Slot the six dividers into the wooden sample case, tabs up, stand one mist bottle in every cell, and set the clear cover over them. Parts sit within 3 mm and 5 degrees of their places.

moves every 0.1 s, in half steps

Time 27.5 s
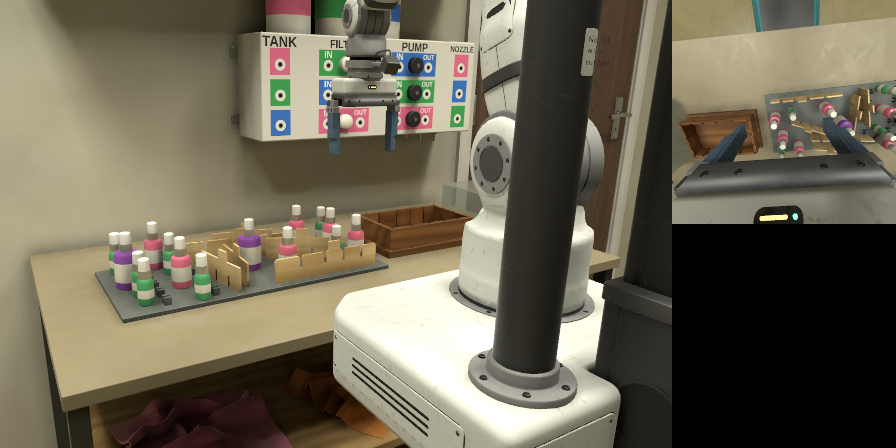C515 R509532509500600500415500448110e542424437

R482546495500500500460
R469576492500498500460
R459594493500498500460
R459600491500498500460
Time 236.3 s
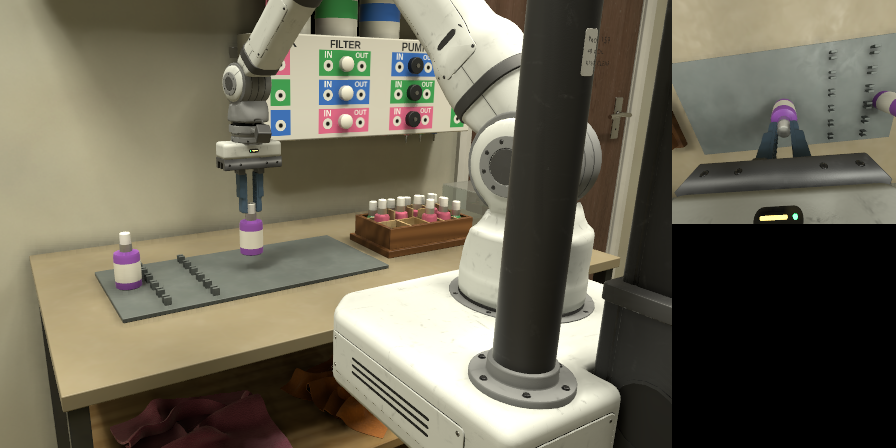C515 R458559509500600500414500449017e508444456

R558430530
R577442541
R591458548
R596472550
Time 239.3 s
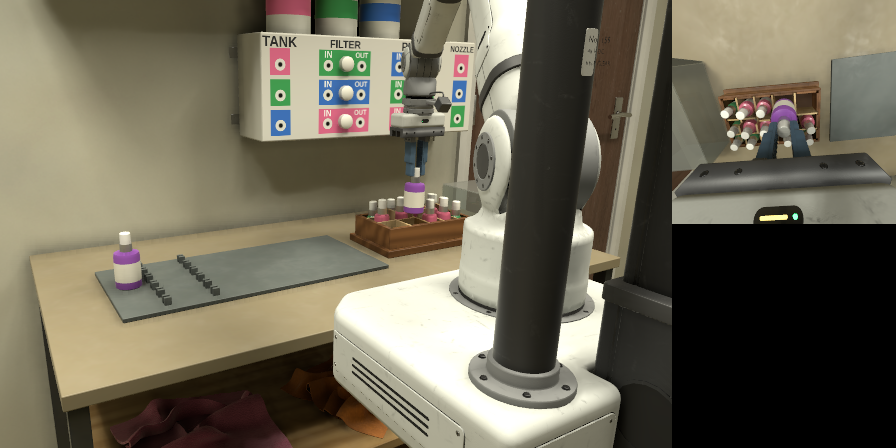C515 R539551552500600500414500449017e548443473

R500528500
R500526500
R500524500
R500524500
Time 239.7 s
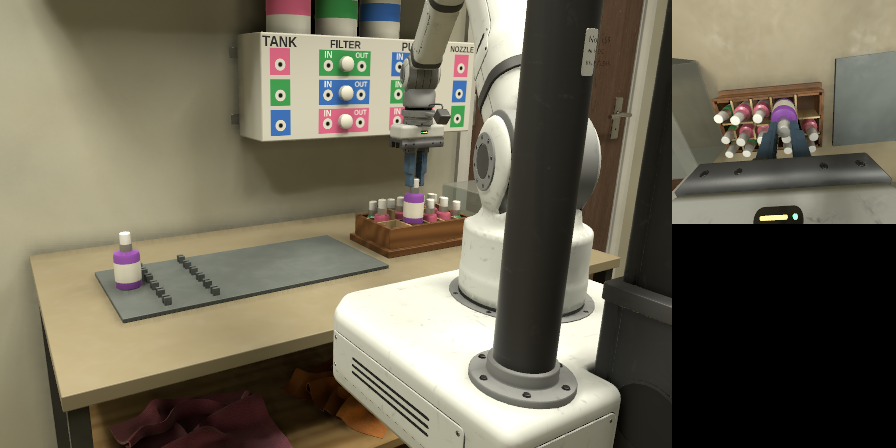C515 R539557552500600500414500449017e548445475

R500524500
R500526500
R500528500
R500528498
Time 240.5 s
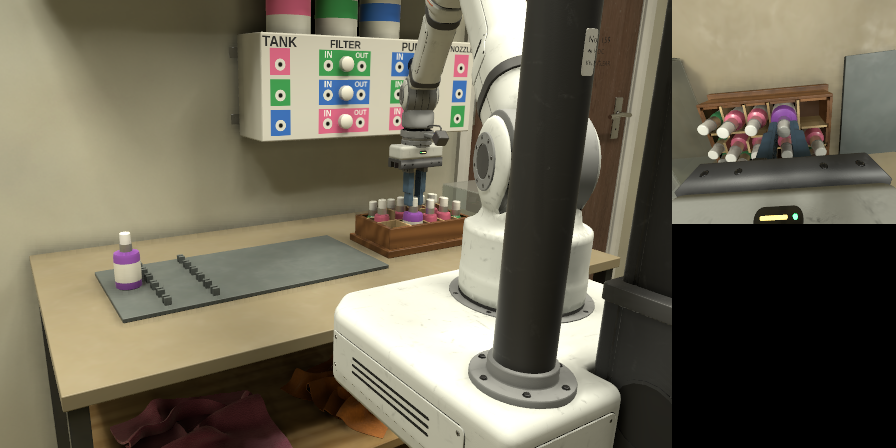C515 R539567552500600500414500449017e547450480

hold
hold
R500502500500500500510
R500502500500500500508
hold
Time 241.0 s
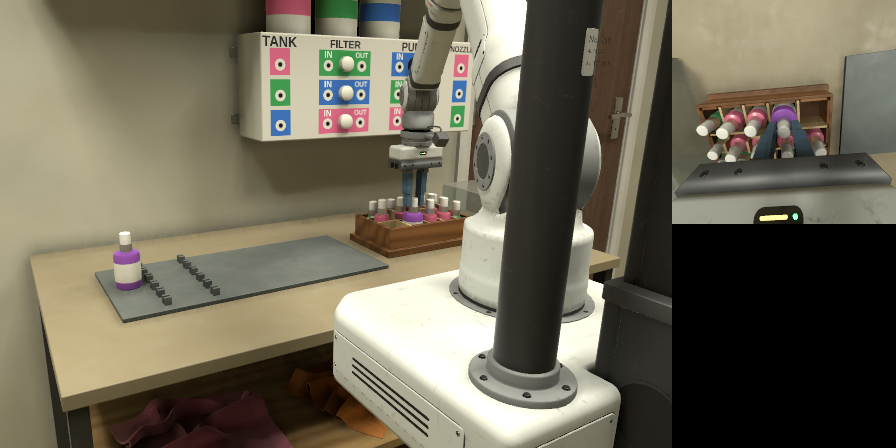C515 R539567552500600501414500449027e547450480

hold
hold
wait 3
R500476500
R498450498500500500507
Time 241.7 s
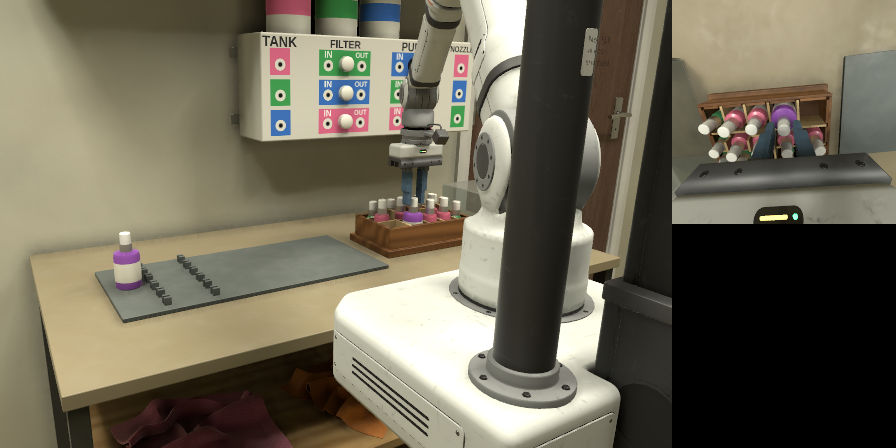C515 R539564553500600500414500449025e547449480

R483432489
R462432478
R433446464
R413464454
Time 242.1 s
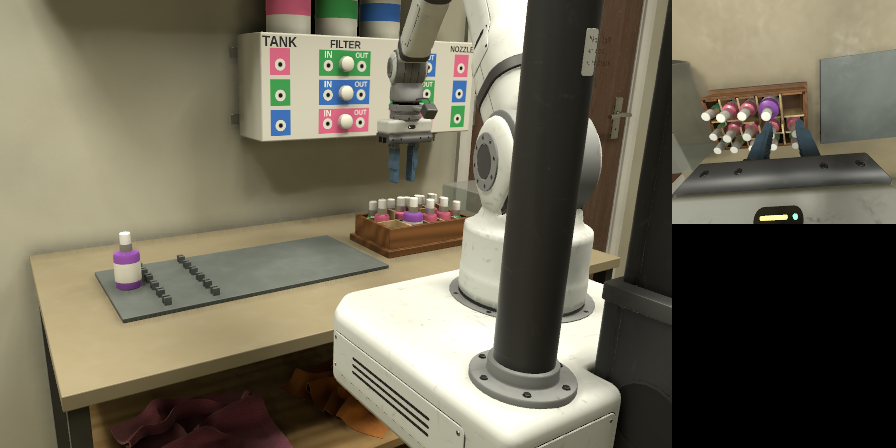C515 R529552547500600501414500449032e545442472

R398484445
R396496445
R396502445
R396504445
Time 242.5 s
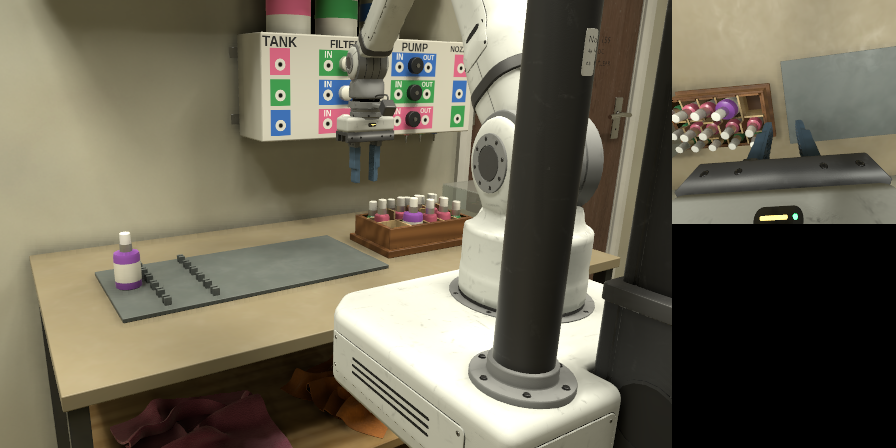C515 R508551536500600501414500449032e536439465

R394504445
R394504445
R396504445
R396502445
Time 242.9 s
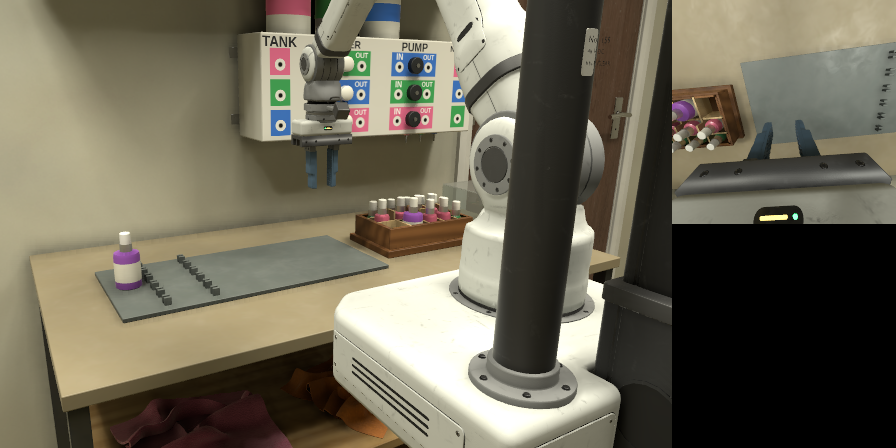C515 R487552524500600501414500449032e526438460

R396502443
R396504445
R396504445
R396504445
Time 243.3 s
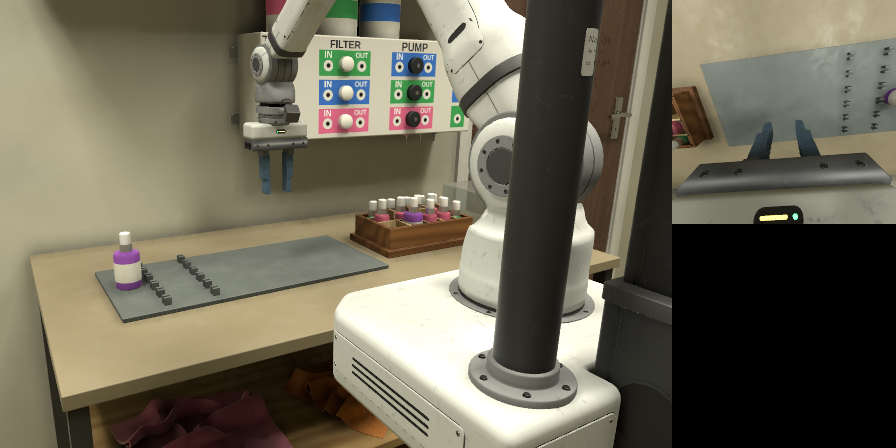C515 R466553513500600501414500449032e516440456

R394504443
R396504443
R396504445
R396504445
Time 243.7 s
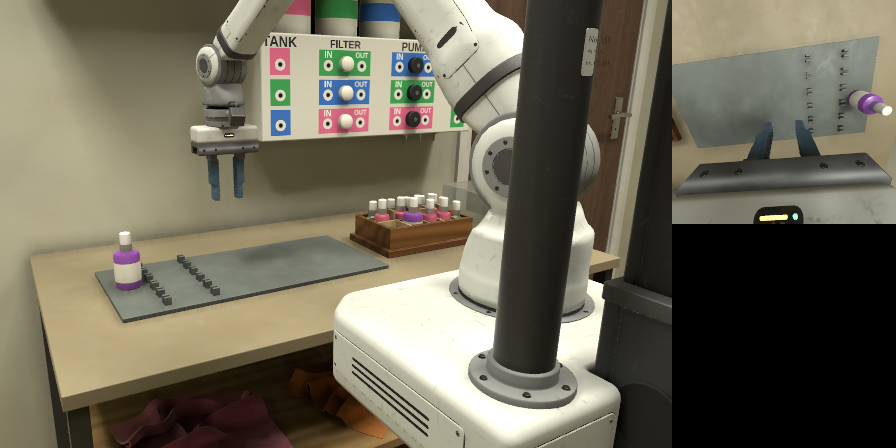C515 R445554501500600500414500449032e506443452

R394504445
R394502445
R396504445
R398508445
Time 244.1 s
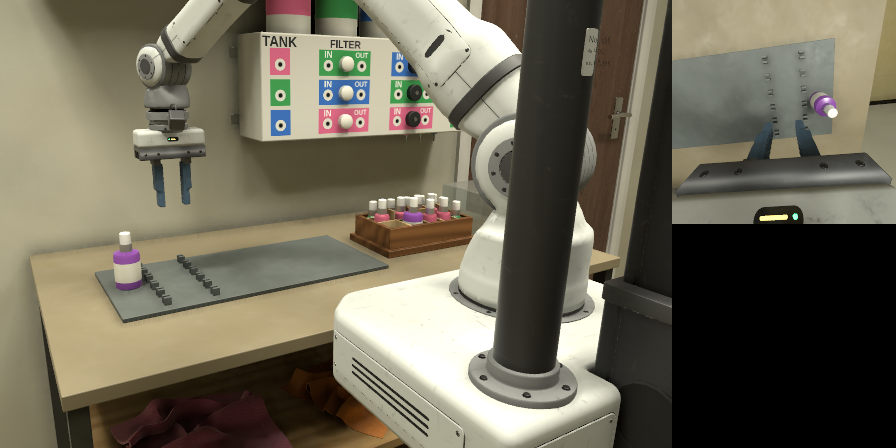C515 R426554491500600500414500449032e494450448

R402516448
R413524454
R438530468
R465530480
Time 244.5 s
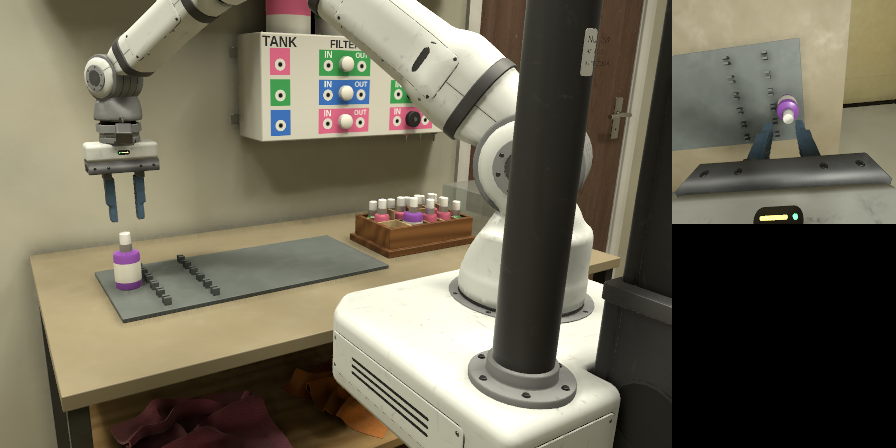C515 R408560481500600500414500449032e483459445

R486518493
hold
R500500500
hold
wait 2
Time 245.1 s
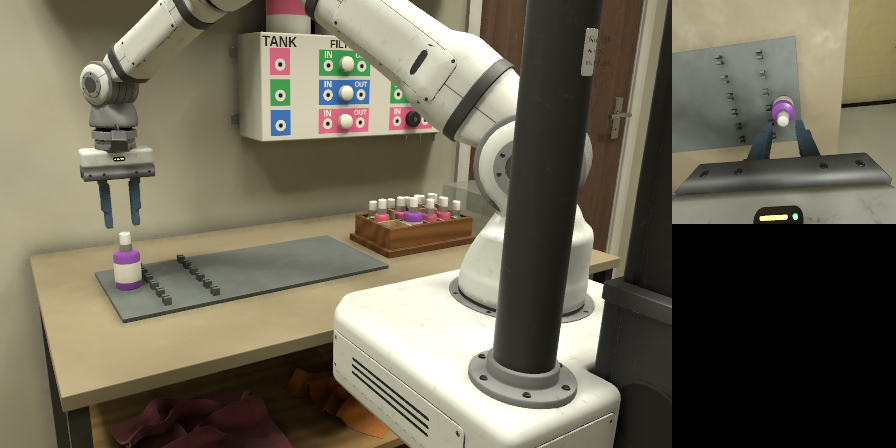C515 R407562481500600500414500449032e481461445

hold
R502516500
R504532500
R502538500
R500530500
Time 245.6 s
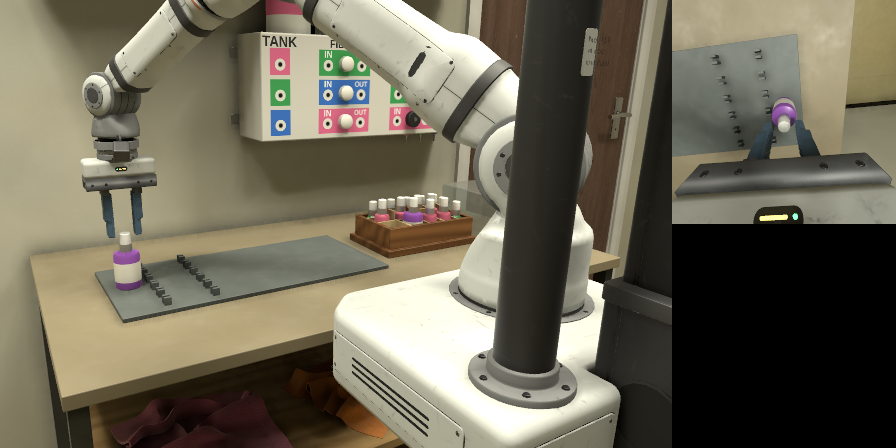C515 R407567481500600500414500449032e480463445

R500518500
hold
hold
R500498500500500500468
hold
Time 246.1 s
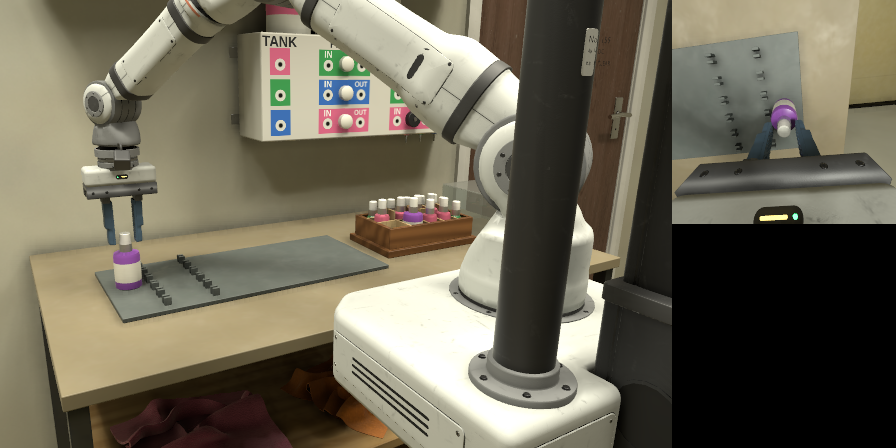C515 R407569481500600500414500449032e480464446

hold
hold
hold
hold
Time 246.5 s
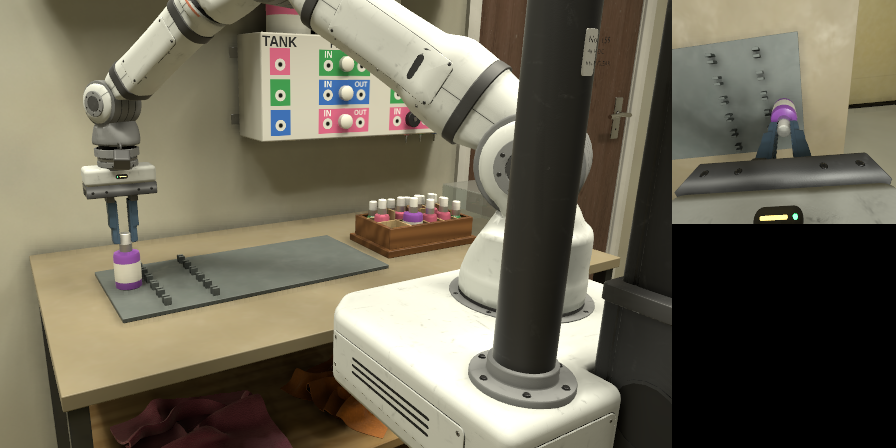C515 R407569481500600500414500449017e480464446

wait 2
R500476500
R504450502
R519428509
R539424519
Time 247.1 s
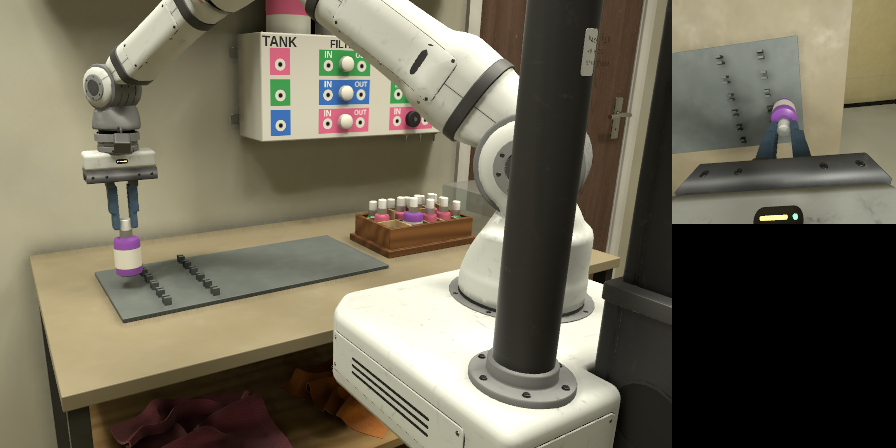C515 R408561481500600500414500449017e483459445

R564432534
R587446546
R600464552
R604476553
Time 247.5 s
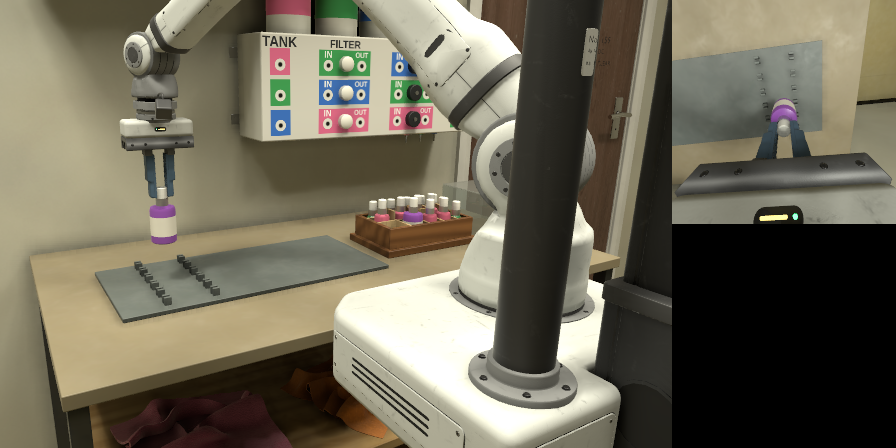C515 R424549490499600500414499449017e495448446

R604482553
R604482555
R604484555
R604484553
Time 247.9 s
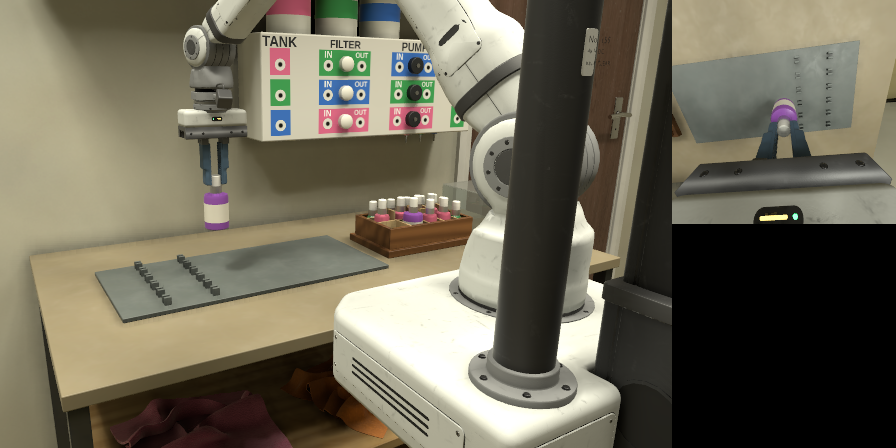C515 R445546501499600500414499449017e507441449

R604484553
R606482553
R606484555
R604484555
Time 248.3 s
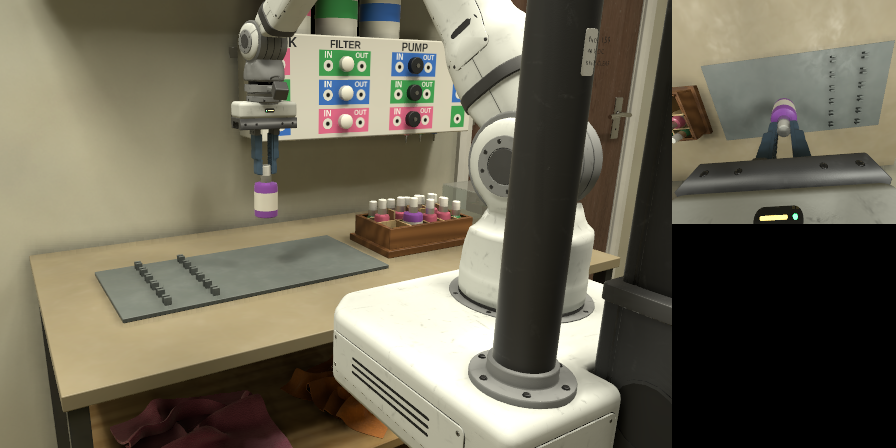C515 R466543513499600500414499449017e518436452

R602484555
R604484553
R604484553
R604482553
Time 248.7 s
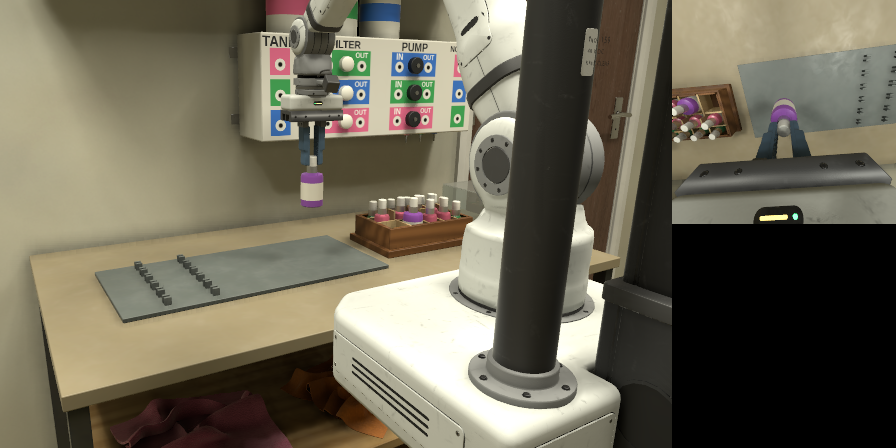C515 R487540524499600500414499449017e528434454

R604482555
R604484555
R604486555
R604488553498500498500
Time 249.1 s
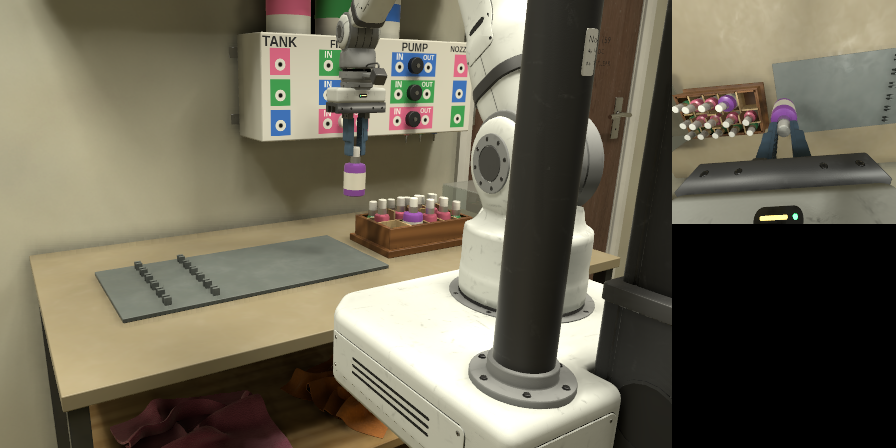C515 R508537535499600500414500449017e537434458

R598496552
R589508546
R564518534
R537522520502500500500
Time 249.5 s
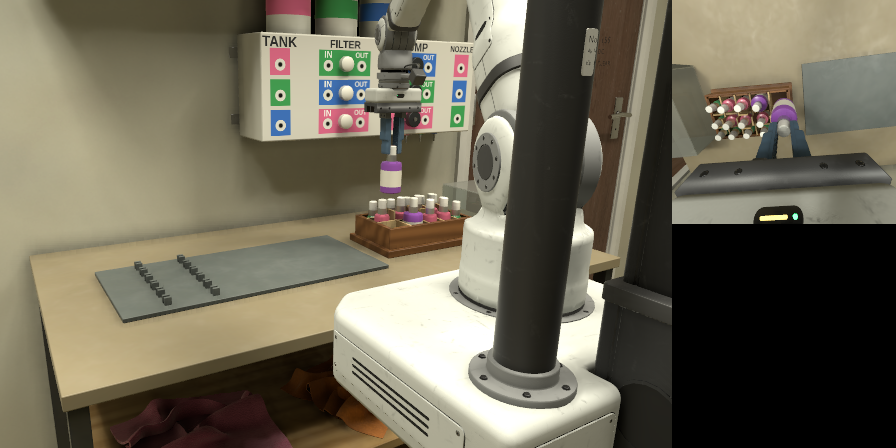C515 R526538545500600499414499449017e543437464

R515516509
hold
hold
hold
hold
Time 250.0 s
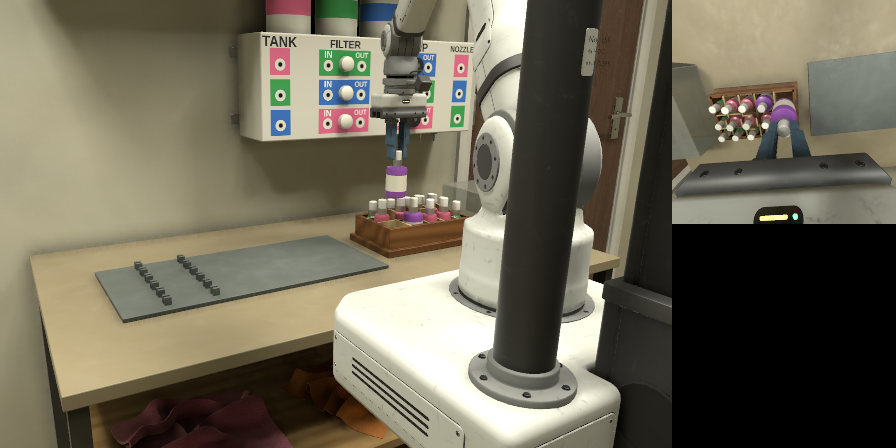C515 R528540546500600500414500449017e544438465

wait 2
R500520498
R500540498
R500552498
R500548500
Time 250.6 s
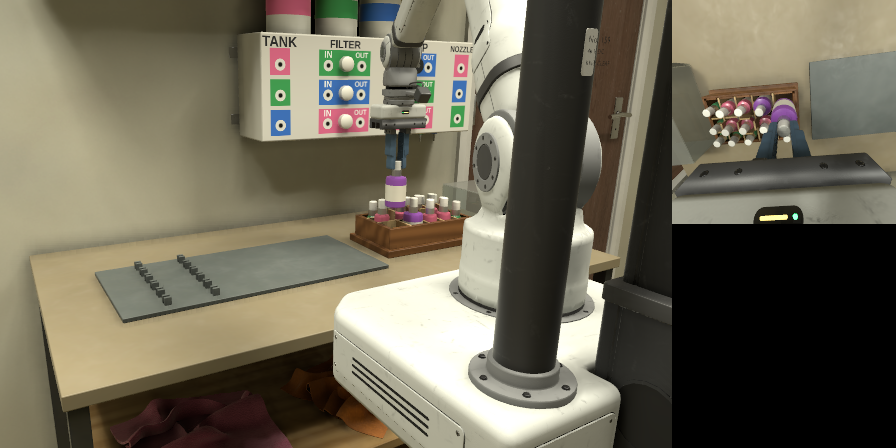C515 R528547546500600500414500449017e543440468

R500540498
R500532500
R500526500
R502524500
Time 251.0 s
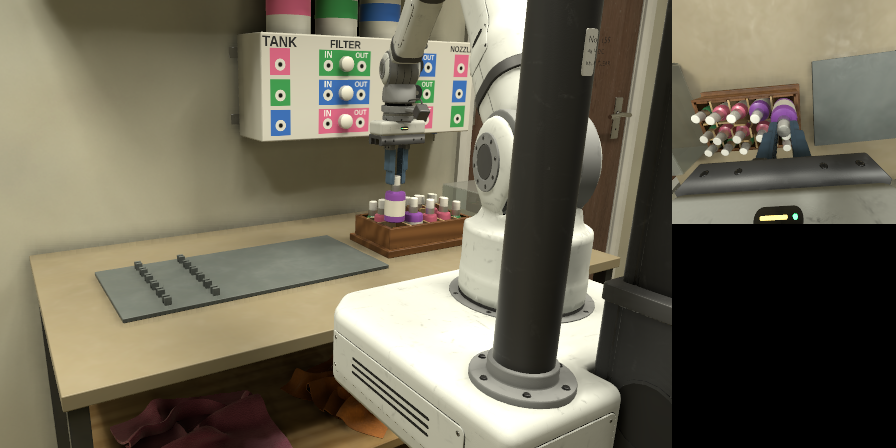C515 R528554546500600500414500449017e543442471

R502524500
R500524500
R500528498
R500530500
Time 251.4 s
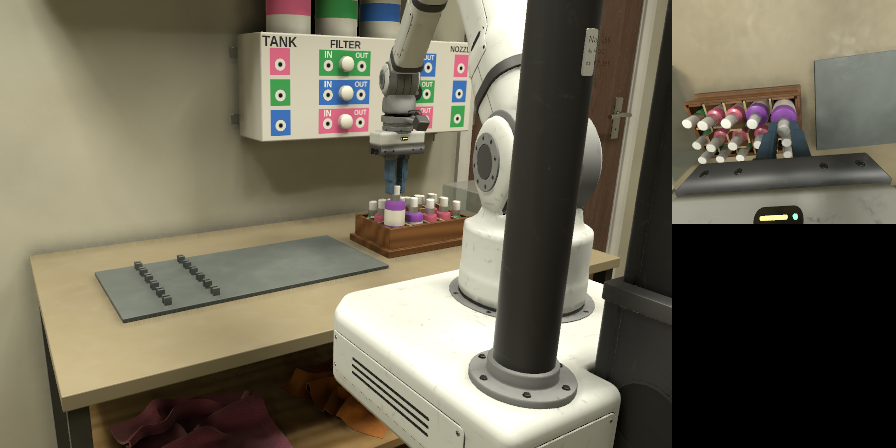C515 R528560546500600500414500449017e542444474

R500530500
R500528500
R500524498
R500518500
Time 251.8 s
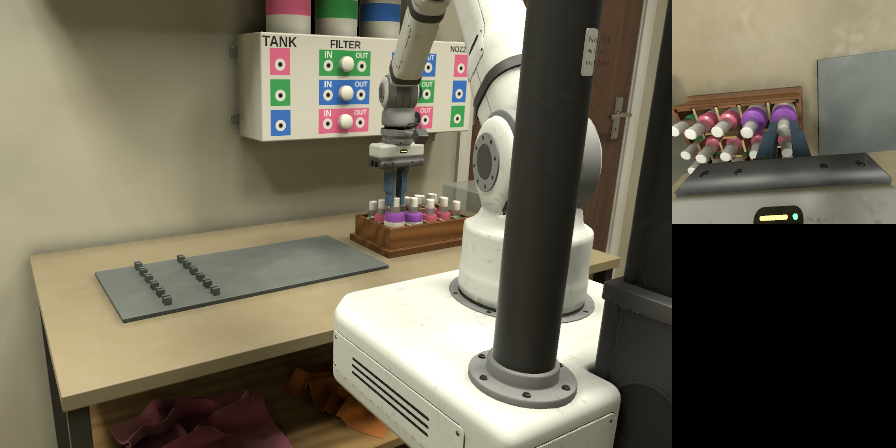C515 R528566546500600500414500449017e542447476

R500508500
R500502500
hold
hold
R500502500500500500510
R500502500500500500508
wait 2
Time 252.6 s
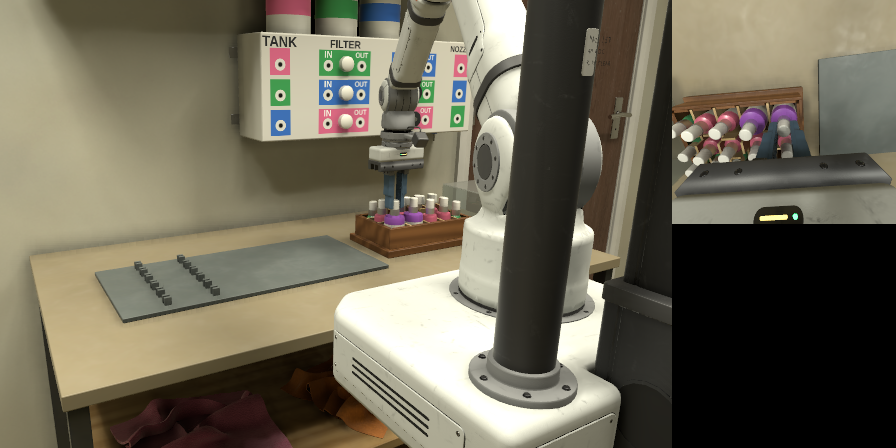C515 R528567546500600500414500449017e542447477

hold
hold
hold
hold
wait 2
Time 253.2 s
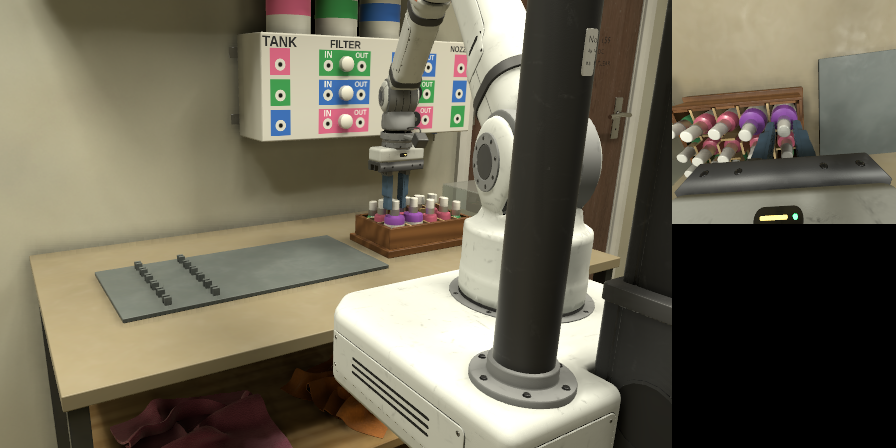C515 R528567546500600500414500449025e542447477

R500476500
R504452502500502500525
R517434509502506500500
R533432518500512500500
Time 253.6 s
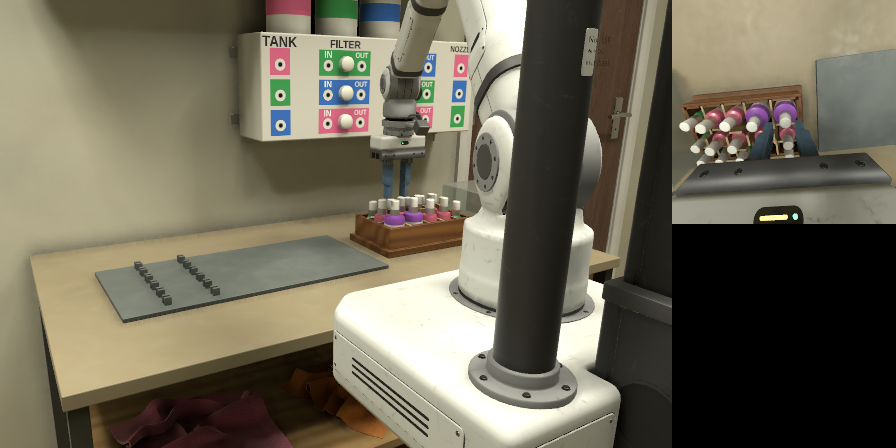C515 R529559546500600500413500450035e543444474

R559442536500526500500
R579456549500542500500
R592476554500556500500
R592488556500564500500
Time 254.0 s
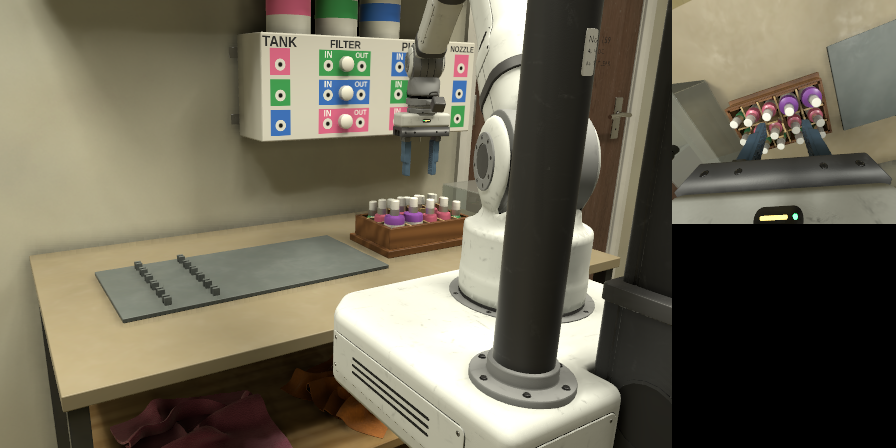C515 R544550555500600500403500475050e550444475

R588496552500566500500
R584498551500566500500
R581498549500568498500
R579496549500568498500
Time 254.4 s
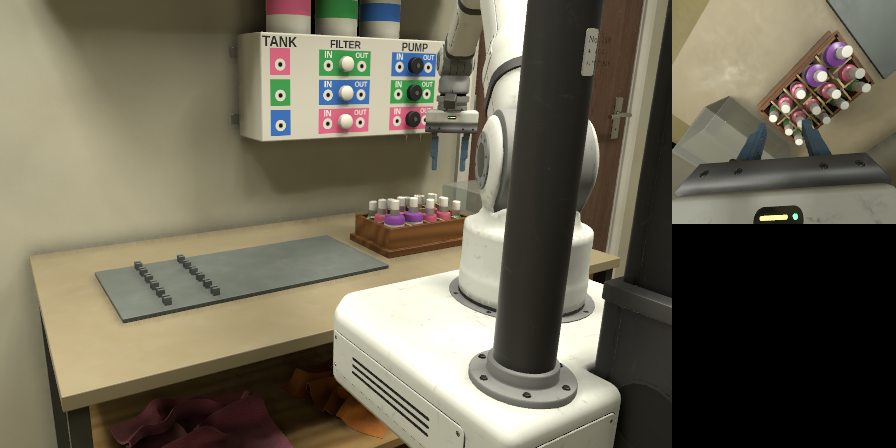C515 R561549566500600500402500522050e558451482

R581498549500568500500
R584498551502566500500
R590500554502566500500
R592502556500564498500
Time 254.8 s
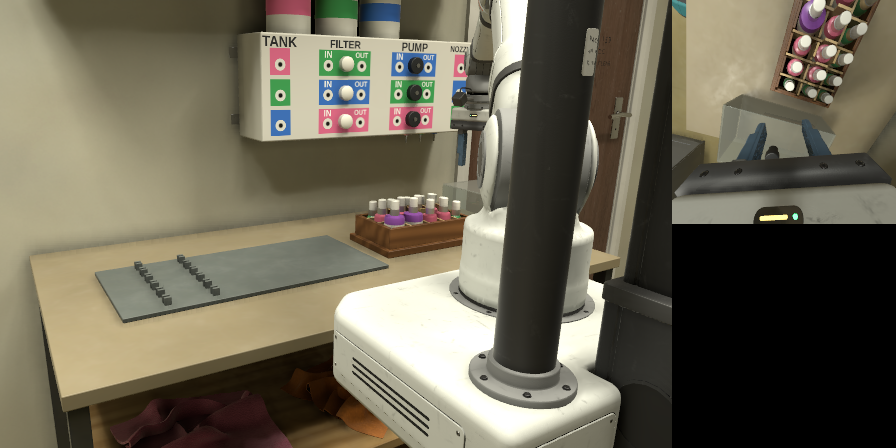C515 R578549577500600500423500564050e566461489

R590510554500554498500
R579520549500542500500
R556526534502524500500
R533526520502510500500
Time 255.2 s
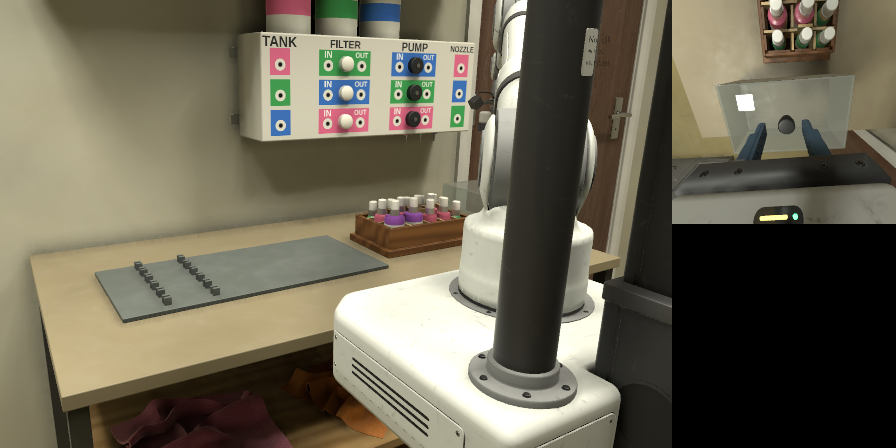C515 R594552586499600499446500584050e575477497

R513516509
hold
hold
hold
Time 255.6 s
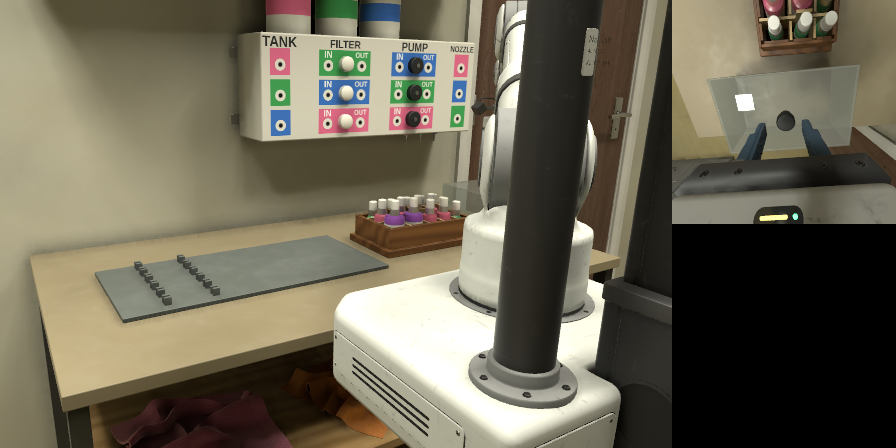C515 R596554587500600500447500585050e576480498

hold
hold
hold
R500520500
R502540502
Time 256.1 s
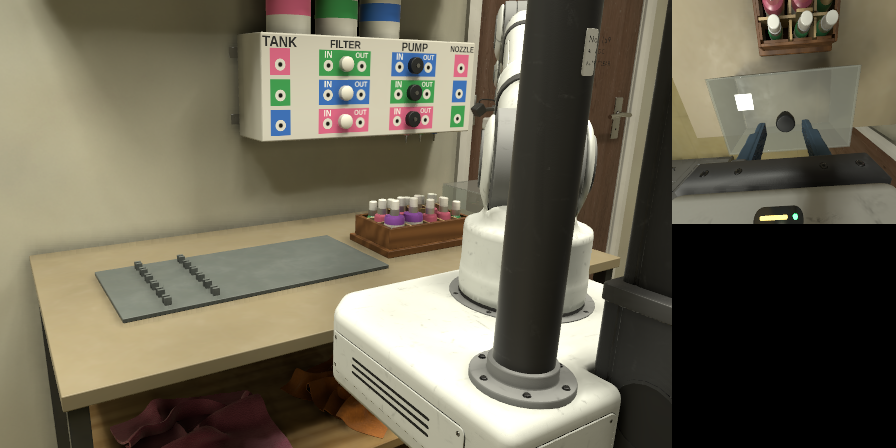C515 R595557587500600500447500585050e576480498

R502548502
R500538502
R500522500
hold
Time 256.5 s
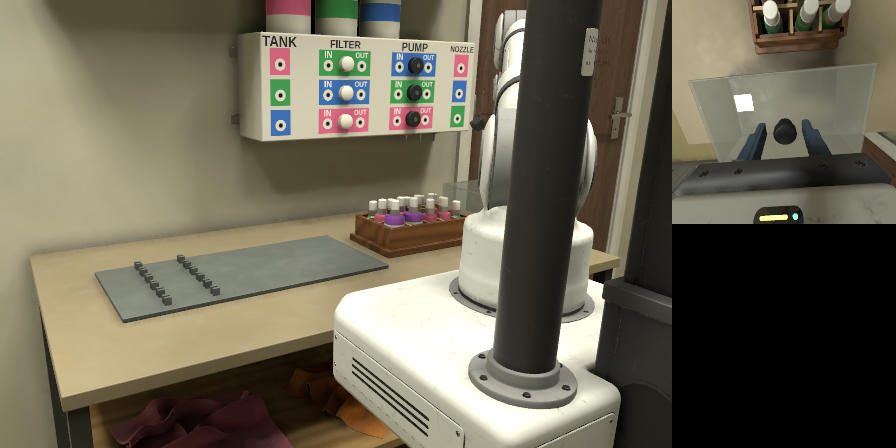C515 R596563588500600500447500585050e576483499

hold
R500498500500500500460
R500498500500500500460
R500500500500500500460
R500500500500500500460
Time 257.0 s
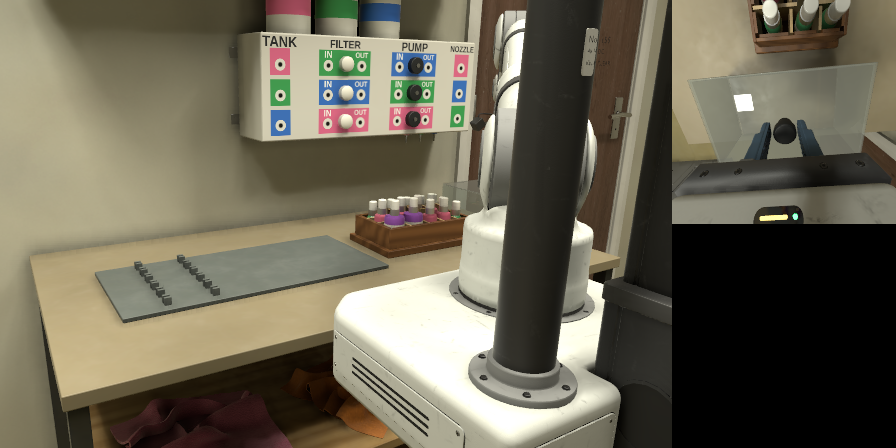C515 R596563588500600500447500585033e576483499

hold
hold
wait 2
R500476500
R500450500
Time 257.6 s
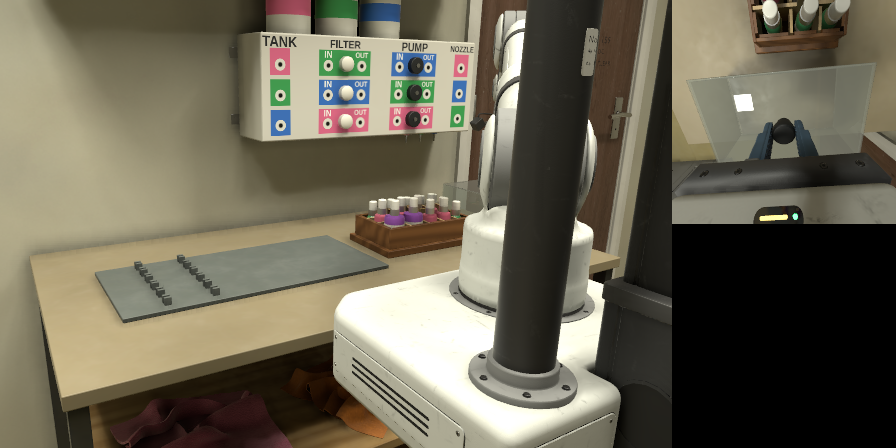C515 R596563588500600500447500585029e576483499

R500414500
R494396496500498500500
R475398490500488500500
R451412479500474500500
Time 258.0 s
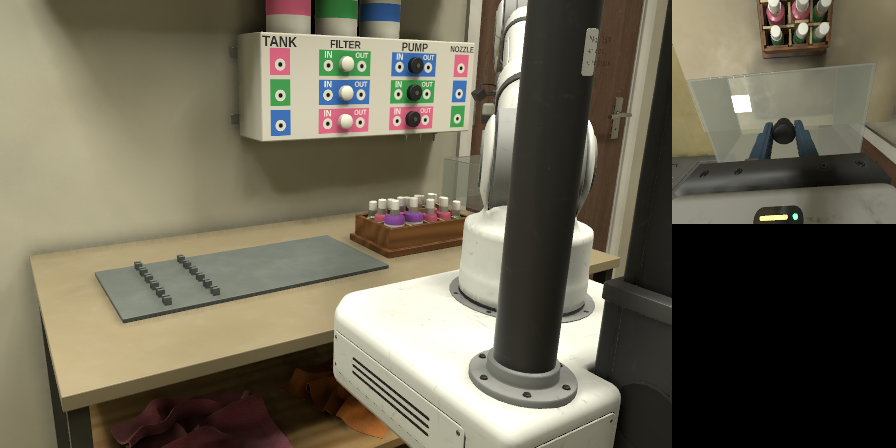C515 R594544587500600500444500583029e575477497

R430434471500456500500
R420450465500440500500
R422468465500434500500
R428476467500432500500
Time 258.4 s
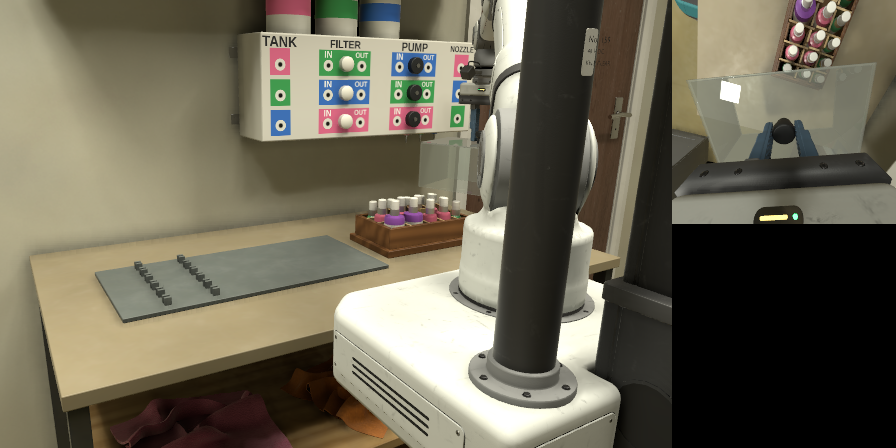C515 R579534581500600500417500556029e566462490

R432482470500432500500
R434484472498432500500
R434484472498434500500
R434484470500434500500
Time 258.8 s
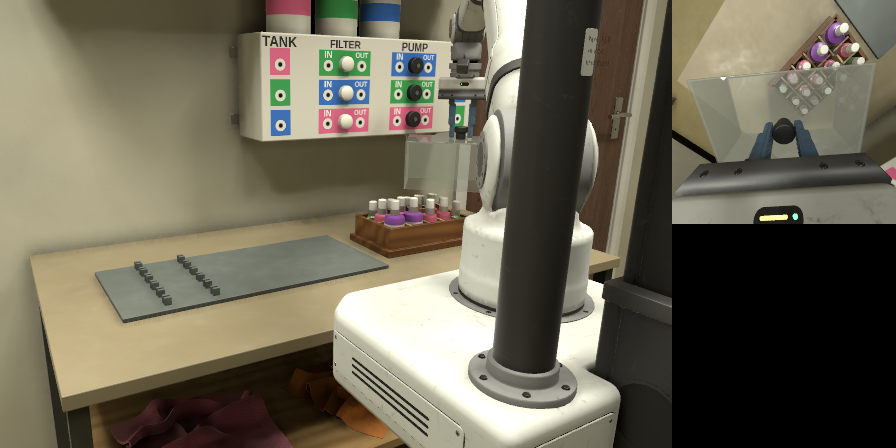C515 R565531575500600500401500511029e560454484

R430484469500434502500
R426484467500434502500
R422492467500438500500
R422502467500444500500
